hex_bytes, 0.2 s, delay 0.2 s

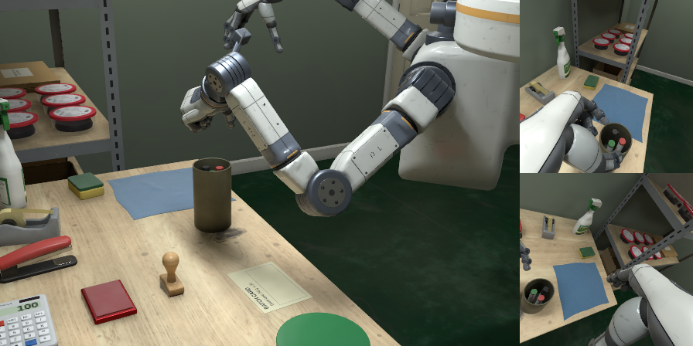R -11 225 1289, 0 100 0, -95 0 32, 96, tips 15 -12 123, 21 106 124, 4 106 125, -13 107 122, -28 104 102. L -82 354 1141, 30 74 61, 91 -3 -41, 26, tips 15 -18 124, 15 -75 125, 6 -44 74, -10 -41 65, -22 -40 58. Camera 624, 1 38 93, 100 -2 0

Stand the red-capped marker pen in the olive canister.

800800800800800800000800800800800800800800800800800800800800800800800800800800800800B9480080080080080080080080080080080080080680E811
